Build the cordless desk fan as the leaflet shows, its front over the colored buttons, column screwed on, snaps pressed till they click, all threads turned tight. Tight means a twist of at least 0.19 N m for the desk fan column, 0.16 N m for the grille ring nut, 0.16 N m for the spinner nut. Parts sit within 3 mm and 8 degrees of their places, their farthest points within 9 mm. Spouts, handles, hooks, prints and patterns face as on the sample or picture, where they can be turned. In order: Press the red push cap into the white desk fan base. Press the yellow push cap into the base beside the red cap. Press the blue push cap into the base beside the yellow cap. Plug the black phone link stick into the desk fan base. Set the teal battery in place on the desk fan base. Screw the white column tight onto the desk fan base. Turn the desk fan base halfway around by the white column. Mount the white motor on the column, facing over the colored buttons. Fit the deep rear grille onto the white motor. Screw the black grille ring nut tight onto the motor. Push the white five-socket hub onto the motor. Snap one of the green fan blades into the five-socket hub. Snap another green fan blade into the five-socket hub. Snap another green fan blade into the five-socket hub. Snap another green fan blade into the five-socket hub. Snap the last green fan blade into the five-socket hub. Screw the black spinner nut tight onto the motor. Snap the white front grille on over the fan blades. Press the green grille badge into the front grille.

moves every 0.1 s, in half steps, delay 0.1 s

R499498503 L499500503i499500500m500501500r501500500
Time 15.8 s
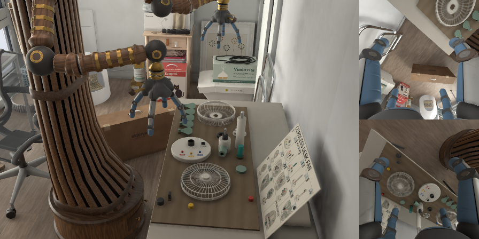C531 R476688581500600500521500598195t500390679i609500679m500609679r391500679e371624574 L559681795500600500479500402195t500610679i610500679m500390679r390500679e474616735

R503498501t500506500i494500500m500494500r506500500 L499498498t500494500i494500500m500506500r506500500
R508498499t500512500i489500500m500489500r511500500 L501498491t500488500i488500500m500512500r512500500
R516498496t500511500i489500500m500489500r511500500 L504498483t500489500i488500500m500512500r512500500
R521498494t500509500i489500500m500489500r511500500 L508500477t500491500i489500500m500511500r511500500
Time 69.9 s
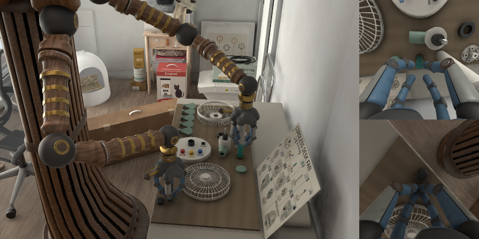C531 R488756547500600500508500600014t500483678i513500679m500517678r488500678e402663491 L572738617500600500446500584037t500528679i529500679m500472679r471500679e506637694

R506440521499498502500e523496500 L536404488498500501500
R516434550497494503500t500517490i472500481m500474484r525500483 L550384492
R529440579497484505500t500520488i469500478m500471481r528500480e573520531 L558378498e527430470
R537454595495470505500t500522486i466500475m500468478r531500477e597522543 L559388502e525430464
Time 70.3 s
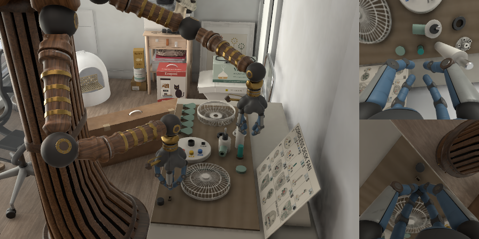C531 R490744553499600499504501600014t500483678i513500679m500517678r488500678e410664493 L580717615500600500446500584037t500528679i529500679m500472679r471500679e511625691

R541466603495460505500t500523485i464500473m500466476r533500475e614510545 L555400505e518436462
R542474605497454505500t500520487i468500477m501470480r529500479 L542416503
R541480601500452506500t500516491i474500483m501476485r524500484 L534432503
R542482598500452506500t500518489i470500480m501473482r527501481 L523450502501500498500
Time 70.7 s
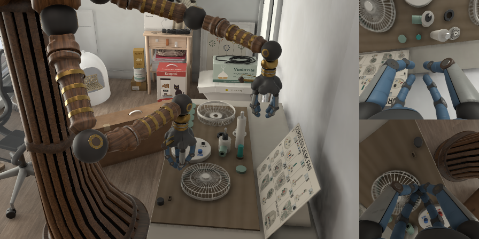C531 R499737575495600495474503596013t500484678i513500679m499517678r488500678e435664503 L592698615499600499446500584037t500528679i529500679m500472679r471500679e515614685

R542484598500452506500t500521487i467500476m501469479r530501478 L513468503
R542486598502450506500t500523485i464500473m501466476r533501475 L504484505
R544488598502448506500 L501490504
R545490600502446506500
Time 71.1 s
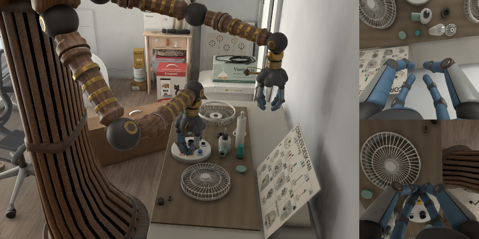C531 R510734598491599492436500577013t500484678i513500679m500517678r488500678e459659517 L595691615500600500446500584037t500528679i529500679m500472679r471500679e515611683

R546494603504444507500
R547496607504440507500
R547502607505436509500
R545516608507432510500
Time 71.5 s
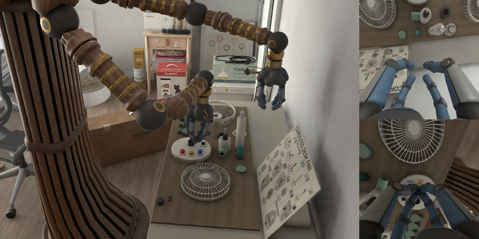C531 R519734619488599489411494546013t500484678i513500679m500517678r488500678e479651539 L595691615500600500446500584037t500528679i529500679m500472679r471500679e515611683

R543528600507432509500
R529546573506442507500e527496596
R516556541505458505500e506508567
R504548513505478503500
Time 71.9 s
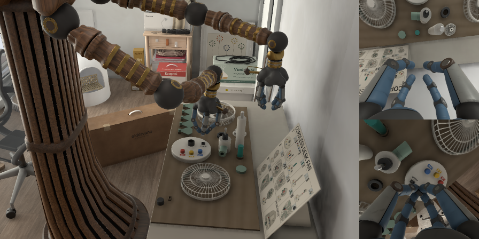C531 R527742638485598487401485501013t500484678i513500679m500517678r488500678e486649560 L595692616500600500446500584037t500528679i529500679m500472679r471500679e515611683

R502526499
hold
R499502496501500498500t501517489i471500480m501474483r525500482
Rt501516491i473500482m501476485r524500484
